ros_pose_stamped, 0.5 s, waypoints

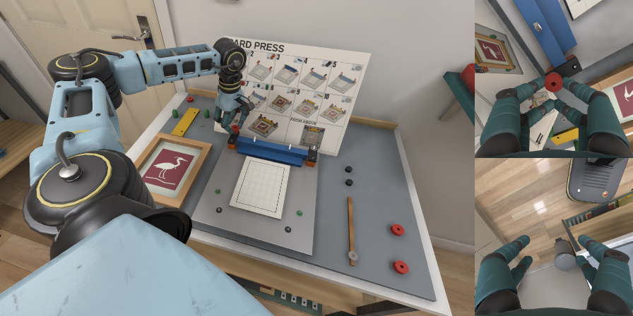R 336 -324 153, 0 0 -100, -13 99 0, 70, tips 19 -43 131, 19 43 131, -19 43 131, -19 -43 131. L 447 452 77, 0 -1 -100, -100 2 0, 19, tips 19 17 131, 19 -18 131, -19 -4 126, -19 6 126. Base. Head 47 50. Camera 105 57 535, 44 47 -77, 73 -68 0
right_pose: {position: {x: 0.3355, y: -0.3240, z: 0.1528}, orientation: {x: 0.064, y: -0.998, z: -0.002, w: 0.002}}
right_gripper: {position: 0.0701}
right_thumb: {thumb_x: 0.0186, thumb_y: -0.0430, thumb_z: 0.1313}
right_index: {index_x: 0.0186, index_y: 0.0433, index_z: 0.1310}
right_middle: {middle_x: -0.0186, middle_y: 0.0433, middle_z: 0.1310}
right_ring: {ring_x: -0.0186, ring_y: -0.0433, ring_z: 0.1310}
left_pose: {position: {x: 0.4474, y: 0.4518, z: 0.0772}, orientation: {x: 0.700, y: -0.715, z: 0.002, w: 0.002}}
left_gripper: {position: 0.0185}
left_thumb: {thumb_x: 0.0185, thumb_y: 0.0167, thumb_z: 0.1305}
left_index: {index_x: 0.0186, index_y: -0.0180, index_z: 0.1306}
left_middle: {middle_x: -0.0186, middle_y: -0.0045, middle_z: 0.1265}
left_ring: {ring_x: -0.0186, ring_y: 0.0058, ring_z: 0.1265}
base: {forward: 0.0000, left: 0.0000, turn_left: 0.000}
head: {pan: 0.818, tilt: 0.872}

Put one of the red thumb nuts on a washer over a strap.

right_pose: {position: {x: 0.3357, y: -0.3238, z: 0.1528}, orientation: {x: 0.058, y: -0.998, z: -0.001, w: 0.004}}
right_gripper: {position: 0.0699}
right_thumb: {thumb_x: 0.0186, thumb_y: -0.0432, thumb_z: 0.1313}
right_index: {index_x: 0.0186, index_y: 0.0429, index_z: 0.1307}
right_middle: {middle_x: -0.0186, middle_y: 0.0429, middle_z: 0.1307}
right_ring: {ring_x: -0.0186, ring_y: -0.0428, ring_z: 0.1307}
left_pose: {position: {x: 0.4359, y: 0.4474, z: 0.0770}, orientation: {x: 0.889, y: -0.458, z: 0.000, w: -0.002}}
left_gripper: {position: 0.0310}
left_thumb: {thumb_x: 0.0184, thumb_y: 0.0237, thumb_z: 0.1309}
left_index: {index_x: 0.0186, index_y: -0.0255, index_z: 0.1309}
left_middle: {middle_x: -0.0186, middle_y: -0.0146, middle_z: 0.1279}
left_ring: {ring_x: -0.0186, ring_y: 0.0150, ring_z: 0.1280}
base: {forward: 0.0002, left: -0.0003, turn_left: 0.000}
head: {pan: 0.807, tilt: 0.872}
